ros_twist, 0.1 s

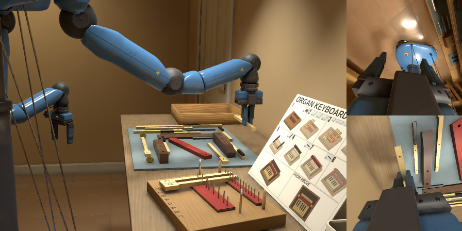R 595 -563 968, 0 -1 -100, -70 72 -1, 11. L 344 216 816, 0 0 -100, 0 -100 0, 94. Base. Camera -739 -1146 1300, 80 56 -21, 57 -82 2

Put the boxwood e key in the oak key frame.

right_twist: {linear: {x: -0.004, y: 0.008, z: 0.017}, angular: {x: 0.00, y: 0.00, z: 0.00}}
right_gripper: {position: 0.000}
left_twist: {linear: {x: 0.000, y: 0.000, z: 0.000}, angular: {x: 0.00, y: 0.00, z: 0.00}}
left_gripper: {position: 0.094}
cmd_vel: {linear: {x: 0.000, y: 0.000}, angular: {z: 0.00}}
